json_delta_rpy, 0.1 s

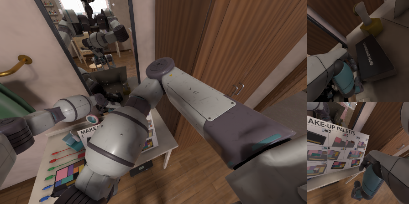R 282 92 217, 1 0 -100, 82 -57 0, 24, tips 24 27 133, 25 89 135, 9 54 92. L 820 181 9, 11 13 -99, -29 95 9, 11, tips 25 -35 133, 27 -79 135, 9 -54 82. Base. Camera 147 -18 760, 70 -16 -70, -22 -97 0

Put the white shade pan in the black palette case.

{"right": {"grip": 0.21}, "left": {"position": {"x": 0.9, "y": -2.6, "z": 11.5}, "rotation": {"roll": 0.0, "pitch": 0.0, "yaw": 1.0}, "grip": 0.00}}
